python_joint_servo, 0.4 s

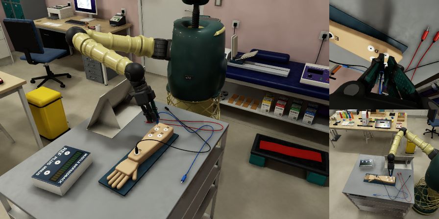R joints 115 47 71 117 -69 -63 -21, 657 -76 127, 5 35 -94, -100 9 -2, 12. Torso joints 580. Base. Camera 1581 256 800, -81 -24 -54, -28 96 -1
arm.servo_j([2.009, 0.818, 1.237, 2.039, -1.202, -1.094, -0.360])
arm.gripper.move(0.012)
torso.move(0.580)
base.move(0.000, 0.000, 0.000)

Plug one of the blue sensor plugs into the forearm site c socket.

arm.servo_j([2.003, 0.826, 1.227, 2.046, -1.202, -1.092, -0.365])
arm.gripper.move(0.000)
